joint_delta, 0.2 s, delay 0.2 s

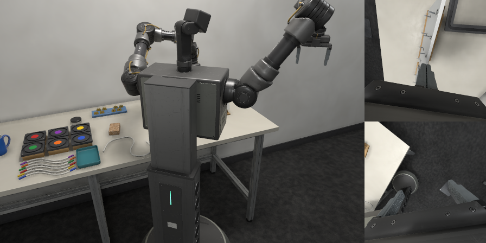R joints -3 146 6 95 -84 55 103, 365 -516 449, 0 0 -100, 0 -100 0, 110. L joints 117 18 -106 98 -70 29 -57, 512 94 232, -6 -15 -99, 76 63 -15, 0. Torso joints 712. Base. Camera -1034 -377 823, 83 30 -47, 33 -94 -2

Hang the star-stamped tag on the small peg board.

R500500500500500500500500 L461337478330519529502499 B500500500
